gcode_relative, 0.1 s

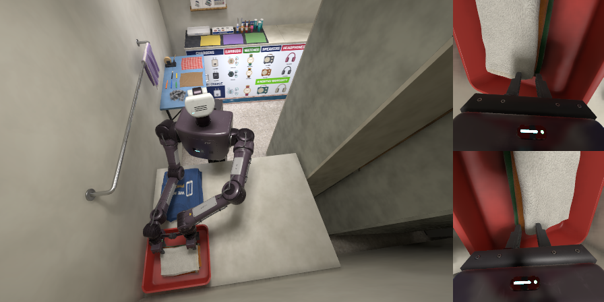R 659 -165 85, 36 10 -93, 89 26 38, 30. L 609 12 85, 36 11 -93, -89 -25 -38, 30. Base. Camera 608 225 1212, -51 -10 -85, -16 99 -2

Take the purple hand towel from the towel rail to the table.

T1 G91 G1 X-3.5 Y-1.2 Z4.2 A-0.5 B1.7 C0.0 S30.0
T2 G91 G1 X-3.4 Y-0.8 Z4.0 A-0.5 B1.8 C0.0 S30.1
